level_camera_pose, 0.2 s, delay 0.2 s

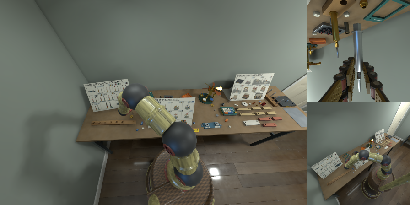R -68 748 645, 59 29 76, -77 -8 63, 17. Base. Camera 937, 0 79 61, 100 0 0
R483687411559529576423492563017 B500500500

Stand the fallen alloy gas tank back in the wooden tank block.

R483689411553511584416500554009
